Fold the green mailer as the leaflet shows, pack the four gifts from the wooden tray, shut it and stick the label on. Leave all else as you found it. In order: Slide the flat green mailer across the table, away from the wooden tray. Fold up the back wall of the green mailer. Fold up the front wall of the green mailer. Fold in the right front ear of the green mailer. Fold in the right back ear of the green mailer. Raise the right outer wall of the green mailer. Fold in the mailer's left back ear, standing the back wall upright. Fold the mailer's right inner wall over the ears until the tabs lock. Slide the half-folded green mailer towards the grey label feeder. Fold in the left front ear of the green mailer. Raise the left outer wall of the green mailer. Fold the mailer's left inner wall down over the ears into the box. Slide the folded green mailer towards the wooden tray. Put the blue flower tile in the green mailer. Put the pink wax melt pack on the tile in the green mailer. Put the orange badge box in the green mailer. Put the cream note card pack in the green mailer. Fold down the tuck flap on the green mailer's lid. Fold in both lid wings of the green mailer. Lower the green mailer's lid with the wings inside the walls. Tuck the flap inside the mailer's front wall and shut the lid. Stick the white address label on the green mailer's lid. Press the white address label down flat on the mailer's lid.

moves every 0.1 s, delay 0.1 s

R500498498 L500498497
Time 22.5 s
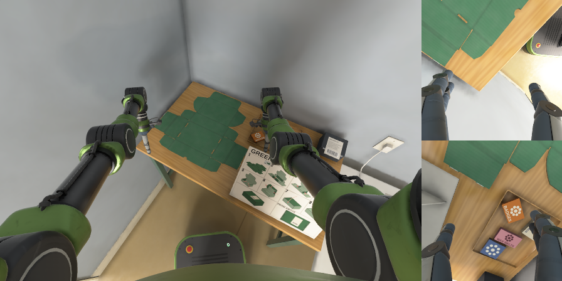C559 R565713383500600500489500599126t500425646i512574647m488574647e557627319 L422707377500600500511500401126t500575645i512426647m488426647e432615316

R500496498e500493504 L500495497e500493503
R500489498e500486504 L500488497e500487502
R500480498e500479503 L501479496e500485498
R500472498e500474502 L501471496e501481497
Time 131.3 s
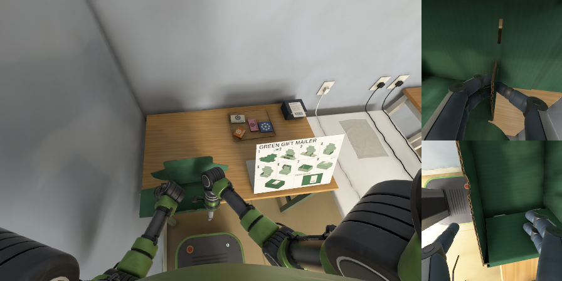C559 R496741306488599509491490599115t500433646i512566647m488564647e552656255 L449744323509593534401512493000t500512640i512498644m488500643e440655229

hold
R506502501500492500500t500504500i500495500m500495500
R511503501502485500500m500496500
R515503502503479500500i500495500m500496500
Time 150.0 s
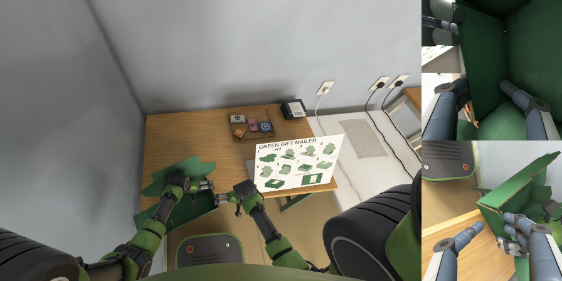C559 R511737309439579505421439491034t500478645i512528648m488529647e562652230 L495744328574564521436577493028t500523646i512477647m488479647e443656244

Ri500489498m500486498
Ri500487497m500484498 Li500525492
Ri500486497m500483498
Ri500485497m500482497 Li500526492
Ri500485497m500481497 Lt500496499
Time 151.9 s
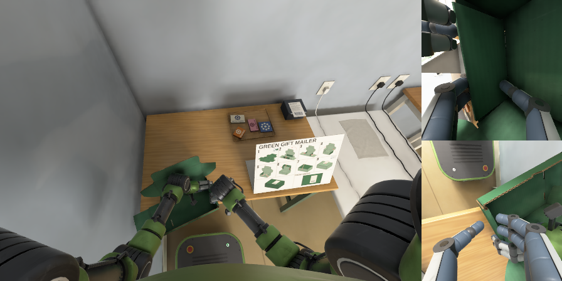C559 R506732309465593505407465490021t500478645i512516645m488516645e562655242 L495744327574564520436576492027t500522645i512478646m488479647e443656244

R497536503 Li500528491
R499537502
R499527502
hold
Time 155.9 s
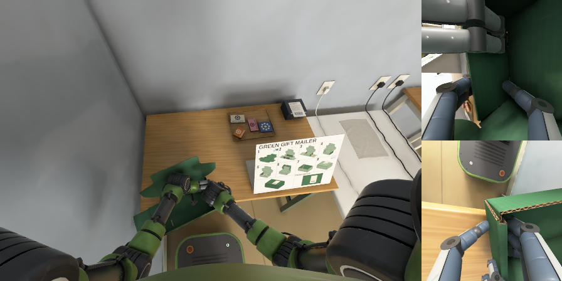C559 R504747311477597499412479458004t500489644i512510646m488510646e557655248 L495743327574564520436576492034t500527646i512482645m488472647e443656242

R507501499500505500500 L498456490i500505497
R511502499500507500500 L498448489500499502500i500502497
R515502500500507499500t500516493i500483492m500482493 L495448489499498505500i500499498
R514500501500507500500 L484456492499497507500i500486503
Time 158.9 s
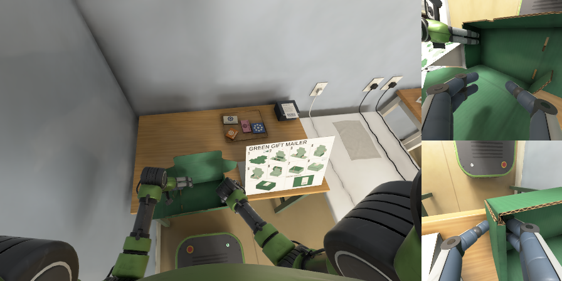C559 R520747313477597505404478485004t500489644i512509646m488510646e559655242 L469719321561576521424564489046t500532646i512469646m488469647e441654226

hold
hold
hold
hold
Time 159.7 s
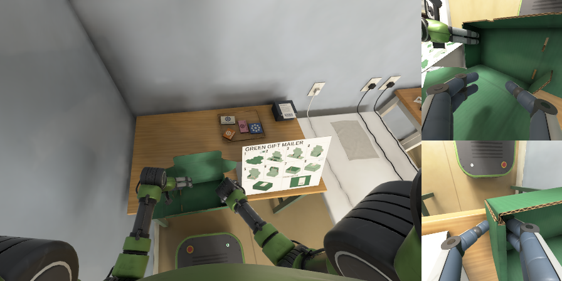C559 R520747314478597505403479485004t500489644i512509646m488510646e560655242 L469719321562576521424564489046t500532646i512469646m488469647e442654226

L497500498
hold
hold
hold
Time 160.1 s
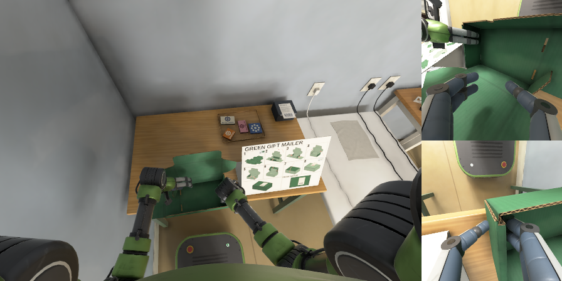C559 R520747314478597505403479485004t500489644i512510646m488510646e560655243 L469719321562576521424565489046t500532646i512469646m488469647e443654226

Rt500510496i500492497m500490496
Rt500501500i500499500m500499500
Rt500499500i500501500m500501500
Rt500497500i500502500m500502500
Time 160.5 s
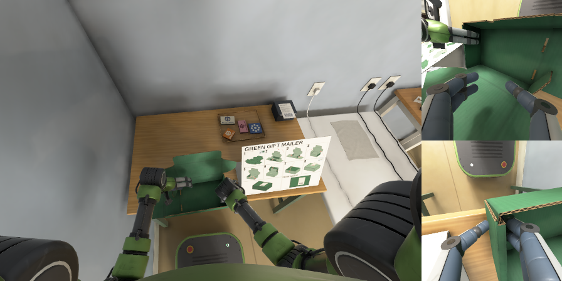C559 R519747314477597505403478485005t500489645i512510646m488511647e560655242 L469719321562576521424564489046t500532646i512469646m488469647e442654225

Rt500497499i500503499m500503499
Rt500493500i500508500m500508500
Rt500491500i500509500m500508500
Rt500494501
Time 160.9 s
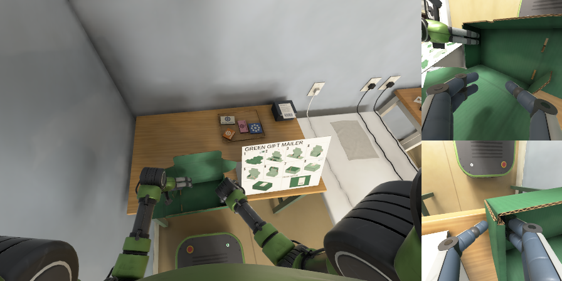C559 R520747314477597506403478485013t500484644i512514646m488515646e560655242 L469719321562576521424564489046t500532646i512469646m488469647e442654226

Rt500497501
hold
hold
R501500499
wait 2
R500482499 L484504504500504500500
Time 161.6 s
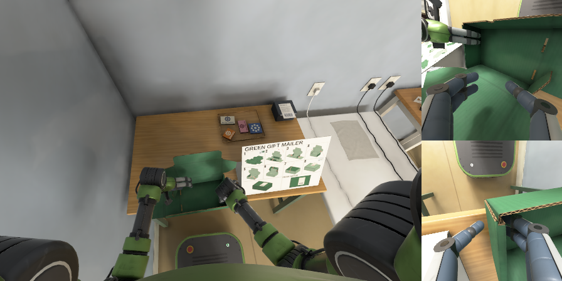C559 R520747314477597506403478485026t500478646i512521646m488521647e560655242 L469719321562576521424564489046t500532646i512469646m488469647e442654226

R500465499 L469508508501507500500
R499452499 L456512513501510500500
R496450499499500501500 L455513512501510501500
R483459502497499504500 L467509509501507501500
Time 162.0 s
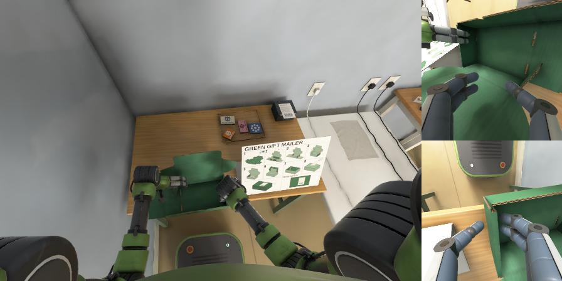C559 R520738314477597506403478485026t500478646i512521646m488521647e562654240 L461721323563575518424565495046t500532646i512469646m488469647e444655229

R468471505495499508500
R455483507493498510500
R449491508493498512500
R452503507493498512500
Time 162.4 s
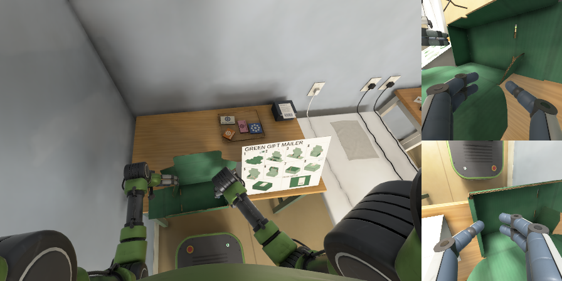C559 R511727315471596501405471485026t500478646i512521646m488521647e560655242 L453723326564576514424564500046t500532646i512469646m488469647e444655234

R459516505493498512500
R472529504495499510500
R483538502496499508500 L500502499
R490543501497499506500 L501517497
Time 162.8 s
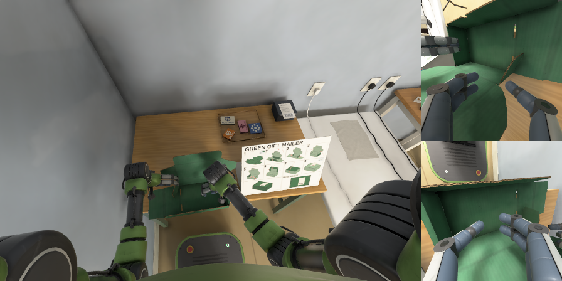C559 R496731317459591493410458486026t500478646i512521646m488521647e554656251 L453723326564576514423564500046t500532646i512469646m488469647e445655233

R493542501498499505500 L503532495
R496535500 L511536491501496500500
R498526500499500502500 L521530489502492500500
R500520499 L532518489503490500500
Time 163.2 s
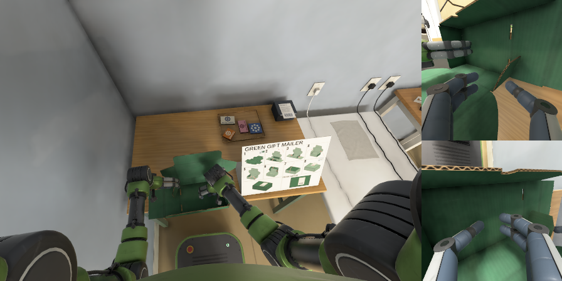C559 R493745317453588489413452487026t500478646i512521646m488521647e551656256 L454731324564576515423564499046t500532646i512469646m488469647e444655234

R500516499 L539509492504491500500
Rt500498500 L540502501505494500500
R500508498 L536501508505497500500
Rt500492503 L524500510
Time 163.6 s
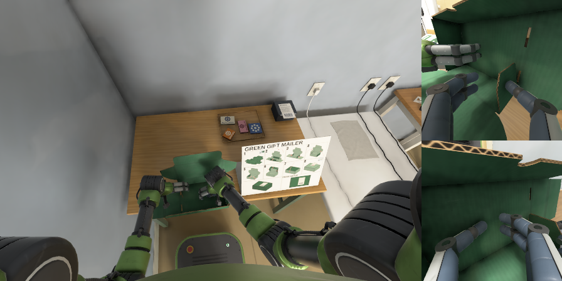C559 R493750318453587489414451487020t500484643i512521646m488521647e549656259 L465736323561575524423564494047t500533646i512469646m488469647e443655229

Rt500490504 L512500507t500499500
Rt500488505
Rt500486505 L501500500500500500500
Rt500485505
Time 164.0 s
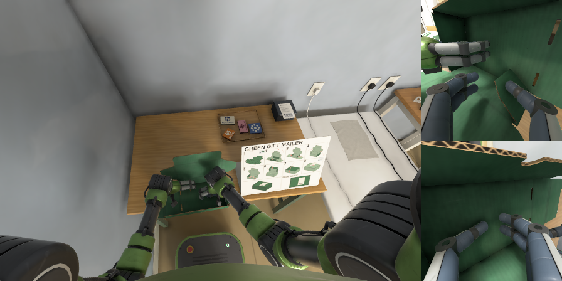C559 R493750318453588489413452487019t500485642i512521646m488521647e549656258 L471736325561575527424564495047t500533646i512469646m488469647e442655230

Rt500484505
Rt500483505
Rt500481506
Rt500480506
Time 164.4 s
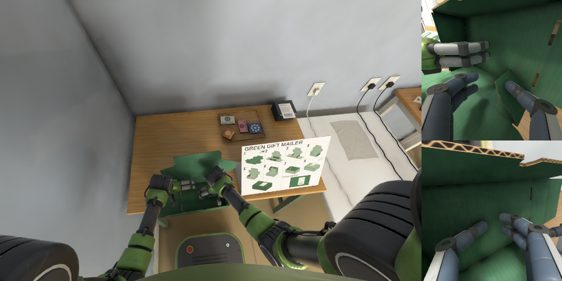C559 R493749318453588489413452487020t500484643i512521646m488521647e549656259 L471736326561575527423564495047t500533646i512469646m488469647e442655231

Rt500479506
Rt500479505 Lt500498500
Rt500478505 Lt500498499
Rt500477505
Rt500476505 L500500501
Rt500475505 L500500502
Rt500474505
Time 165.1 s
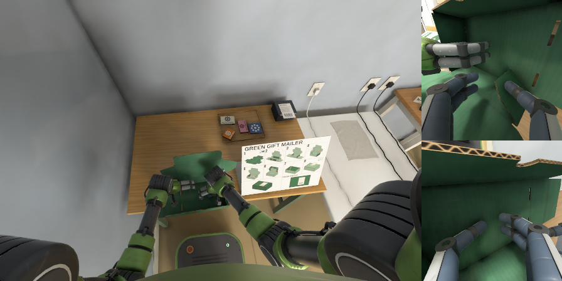C559 R493749318453588490413452487022t500482644i512521646m488521647e549656259 L471736326561575527423564495045t500531645i512469646m488469647e442655231

Lt500501500
Rt500473504
Rt500472504
Lt500501501
Rt500471504
Rt500471504 L492495498499500500500
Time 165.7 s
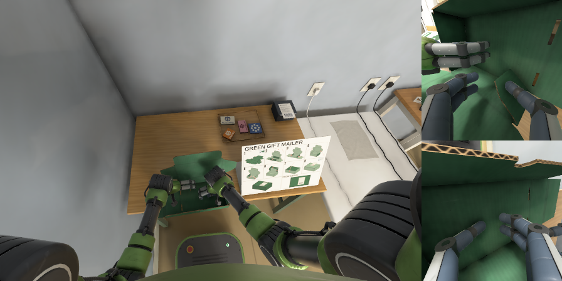C559 R492749319453587490413452487023t500481645i512521646m488521647e549656259 L471736326561575527423564495046t500532645i512469646m488469647e442655231

Rt500470504 L478485492497500500500
L469475488496498500500
Rt500469503 L470467488496494500500
Rt500468503 L479470488495489500500
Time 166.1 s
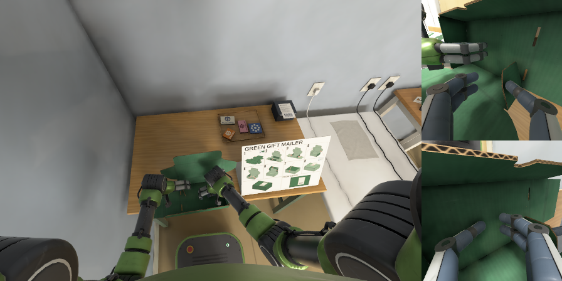C559 R492749319453587490414452487023t500481645i512521646m488521647e549656259 L464731323560575526424564492047t500533646i512469646m488469647e443655228

L490480487495484500500
Rt500468503 L497490485495480501500
L500496484495478501500
L500498482496477501500
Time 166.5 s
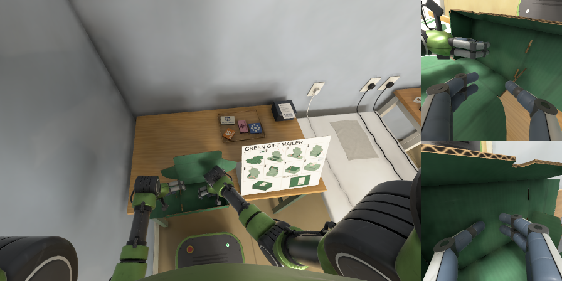C559 R492748319453587490414452487025t500479645i512521646m488521647e549656259 L460724319555577533426563475047t500533646i512469646m488469647e444654222

L499499482496477500500
Rt500468503 L498499480497477499500
L497499480497477499500
L496500479498477499500
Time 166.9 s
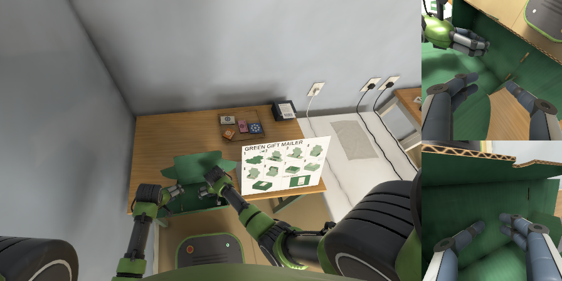C559 R492748319453587490414451487025t500479645i512521646m488521647e549656259 L460724312544579543437561453047t500533646i512469646m488469647e442652214

L495500479499477498500
Rt500468503 L494501477499477498500
Rt500467503 L493500477500476498500
L493501477500476498500
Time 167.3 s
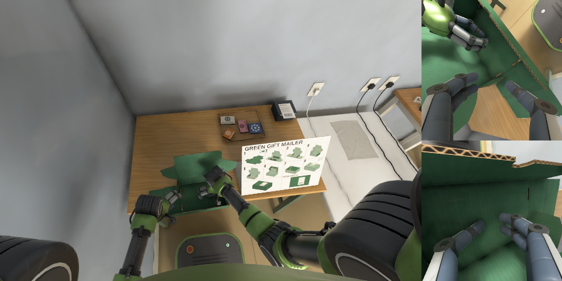C559 R492748319453587490414451487025t500479645i512521646m488521647e549656259 L457724305533579552453562437047t500533646i512469646m488469647e440648205

L492500477500477497500
L492504477500477497500
L492508478500477497500
L494520484500481498500
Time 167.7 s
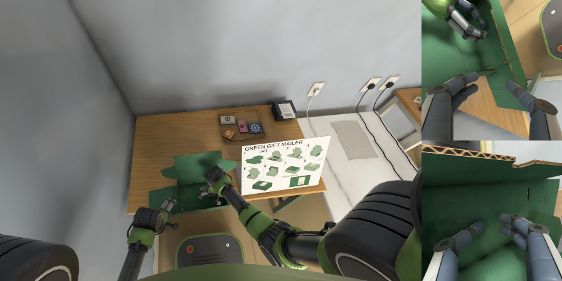C559 R492748319453587490414451487025t500479645i512521646m488521647e549656259 L454724297520578560474563427047t500533646i512469646m488469647e437644196

L496535492
Rt500467502 L498538507499498500500
L499530524499506500500
L502516535499513500500
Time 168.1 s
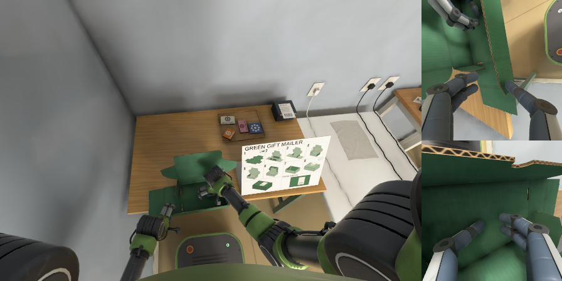C559 R492748319452587490414451487026t500478645i512521646m488521647e549656259 L453734295513577562483563424047t500533646i512469646m488469647e436643196

L507507538499518500500
L513502533498522500500
Rt500468503 L516500527497523500500
L519500520497524499500
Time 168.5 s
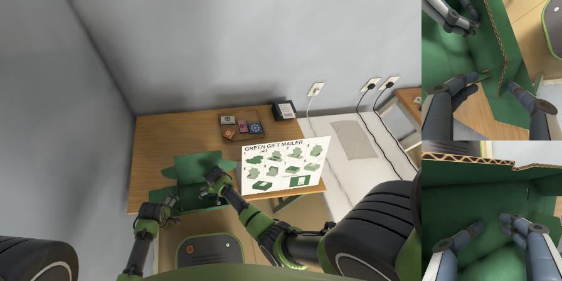C559 R492748319452587490414451487026t500478645i512521646m488521647e549656259 L455737305526578557468562429047t500533646i512469646m488469647e441649206

L520500515496523499500t500499500
L521500511496523498500
Rt500469503 L522499508496523498500t500498499
L522499504497523498500
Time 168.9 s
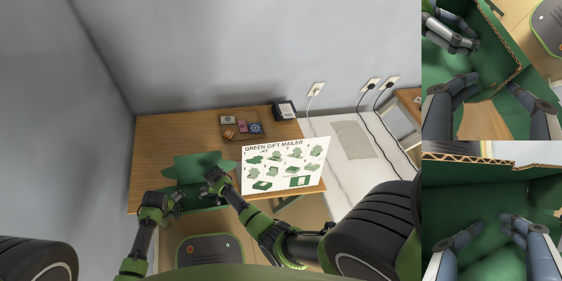C559 R492748319453587490414451487026t500478645i512521646m488521647e549656259 L461737310539580546452560436047t500533646i512469646m488469647e441652215

L523499500497523498500
L524499497498523498500
L525500493498524498500t500498500
Rt500470503 L521500493499520499500
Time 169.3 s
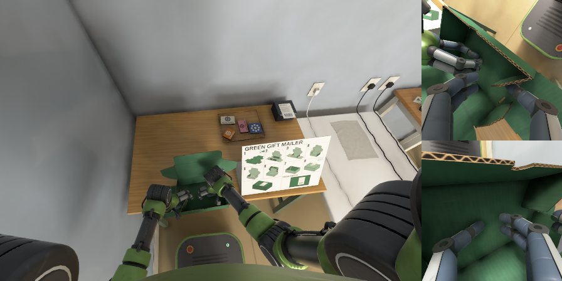C559 R492748319453587490414451487026t500478645i512521646m488521647e549656259 L470737309553580529436560451046t500532645i512469646m488469647e441653221

L513500496499512499500
L506500498
hold
Rt500470504
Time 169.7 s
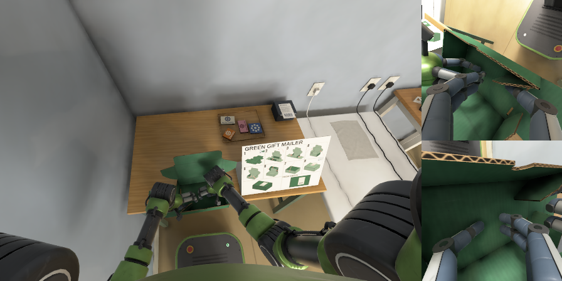C559 R492748319452587490414451487026t500478645i512521646m488521647e549656259 L474736307557580521431560460046t500532645i512469646m488469647e440654223

hold
Rt500471504
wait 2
Lt500500501
L502500500500501500500
L507501495500507499500
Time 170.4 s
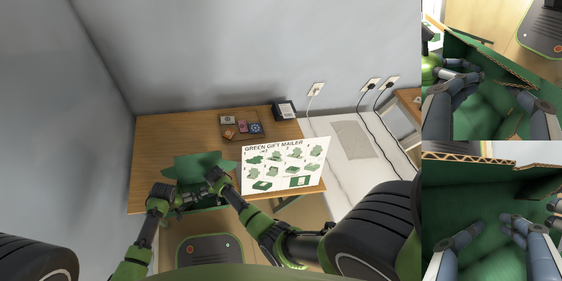C559 R492749319453587490414451487025t500479645i512521646m488521647e549656259 L474736307557579520431560460046t500532646i512469646m488469647e440654223

L513501489500513499500
L512501490500512499500
L508501494t500500499
hold
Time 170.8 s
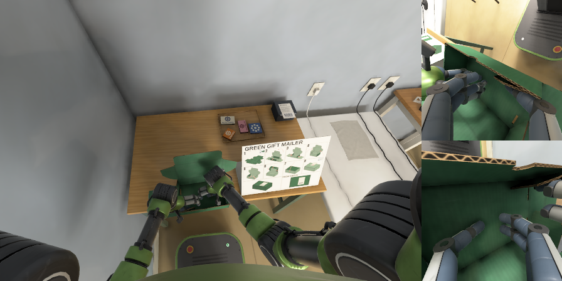C559 R492749319453587490414452487025t500479645i512521646m488521647e549656259 L477736304560579514427561468046t500532646i512469646m488469647e439654223

hold
hold
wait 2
L498499502
L484492510501502501500
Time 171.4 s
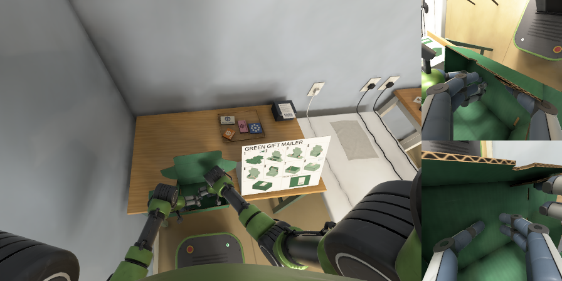C559 R492749319453587490414451487025t500479645i512521646m488521647e549656259 L478737303560579513427561469046t500532645i512469646m488469647e439654223

L468484518502505501500
L458472519505507501500
L457466517508509501500
L462471528511509501500
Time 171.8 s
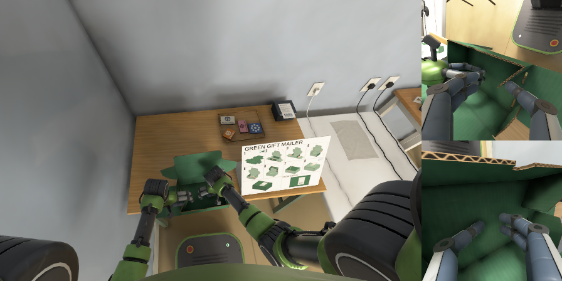C559 R492749319453587490414451487025t500479645i512521646m488521647e549656259 L468730308561579513425562476046t500532645i512469646m488469647e442654223

L468484542513509500500
L476505546512508500500
L485523537510505500500
L501532519507500500500
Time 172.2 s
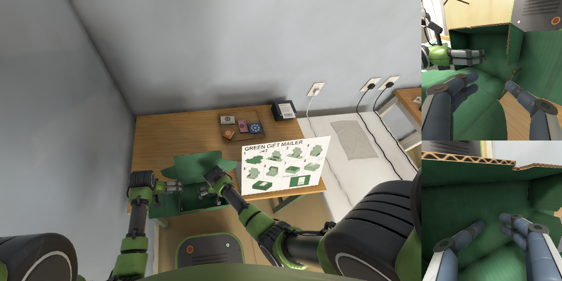C559 R492748319453587490414451487025t500479645i512521646m488521647e549656259 L457726320562576517424564492046t500532645i512469646m488469647e445655227

L517532505505496500500
L534523501504495501500
L542513506505495501500
L542506517505497501500
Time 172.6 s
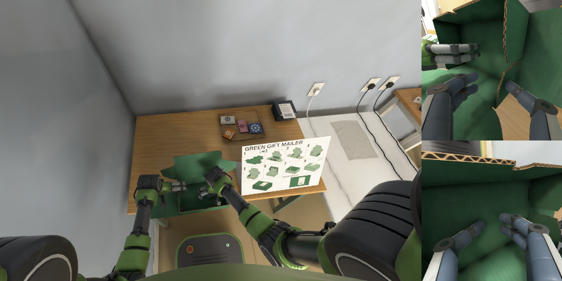C559 R492748319453587490414452487025t500479645i512521646m488521647e549656259 L461735323562575523424564494046t500532645i512469646m488469647e444655230

L535503525505498500500
L522502522
L511501513
Lt500500501
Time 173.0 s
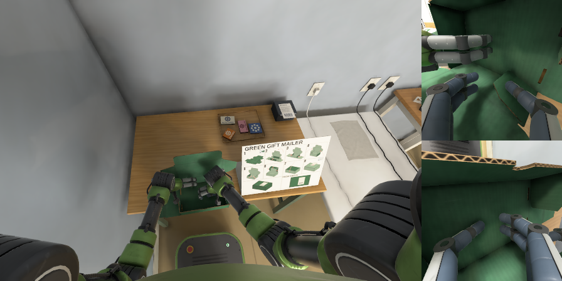C559 R492749319453587490414452487025t500479645i512521646m488521647e549656259 L473737330560574529423564495046t500532645i512469646m488469647e442655234

hold
Rt500470503 L501500501
hold
Lt500499500
Rt500469503
hold
